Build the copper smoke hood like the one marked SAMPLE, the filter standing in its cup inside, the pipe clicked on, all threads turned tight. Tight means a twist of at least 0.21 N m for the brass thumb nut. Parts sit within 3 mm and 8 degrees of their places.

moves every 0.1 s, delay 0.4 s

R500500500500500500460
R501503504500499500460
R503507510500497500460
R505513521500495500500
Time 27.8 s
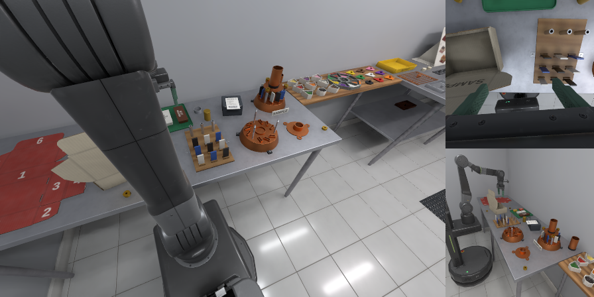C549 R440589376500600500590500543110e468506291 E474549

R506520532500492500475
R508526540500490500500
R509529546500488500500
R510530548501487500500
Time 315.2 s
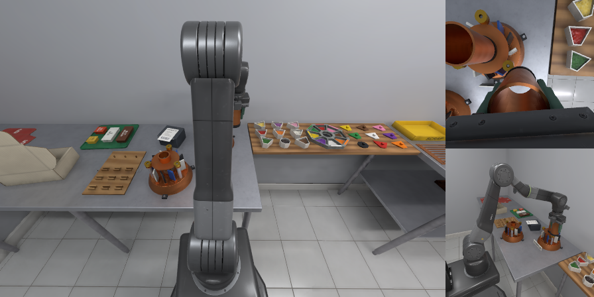C542 R511608423498598518599500511059e493516328 E494542

R449493467
R447493471
R444493476
R442493480
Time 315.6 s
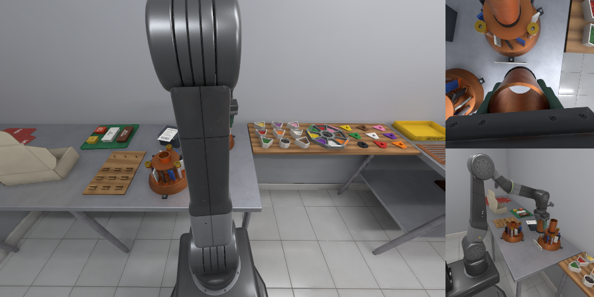C542 R496605402499598518599499511059e489510307 E494542

R441493482
R441493482
R442493483
R445496484
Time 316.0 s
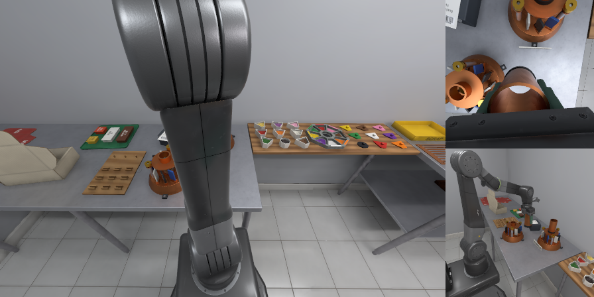C542 R473602389499598518599499511059e488508295 E494542

R456505487
R469515491
R484519496
R494517499
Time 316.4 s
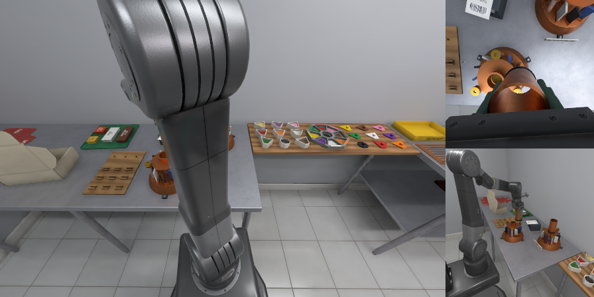C542 R445599380499598518599499511059e485508294 E494542

R499510500
hold
hold
hold
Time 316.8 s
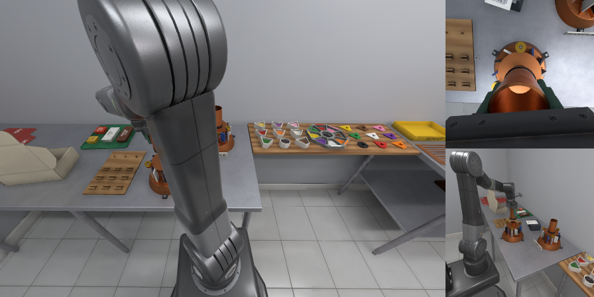C542 R434605377499598517599499511059e482509297 E494542

hold
R501499500
hold
R501499500
hold
R501500500
hold
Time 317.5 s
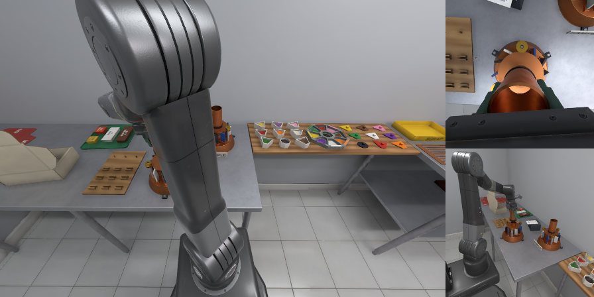C542 R434608377498598517599500511059e481509298 E494542

R501500500
R501505500
R501511500
R501512500
R501511501
R501508500
